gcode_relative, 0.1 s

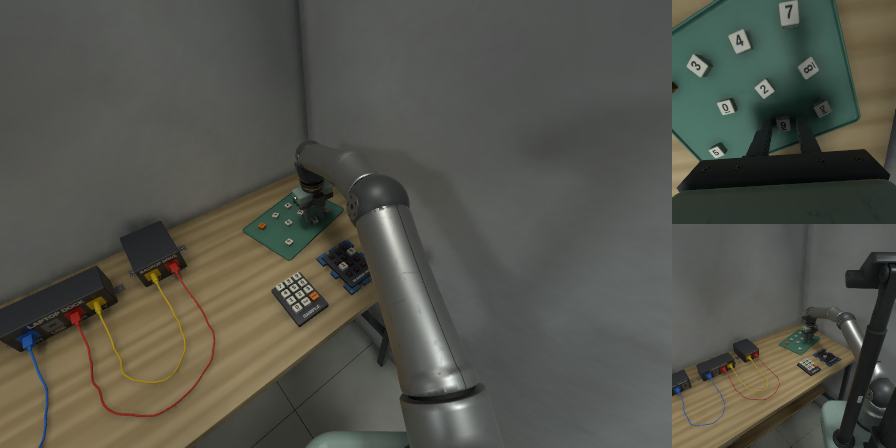R 704 222 22, 0 0 -100, 56 -83 0, 34. Base. Head 0 45. Camera 14 151 683, 71 0 -71, 1 -100 0

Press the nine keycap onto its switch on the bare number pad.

G91 G1 X0.0 Y0.0 Z0.0 A0.0 B0.0 C0.0 S0.0
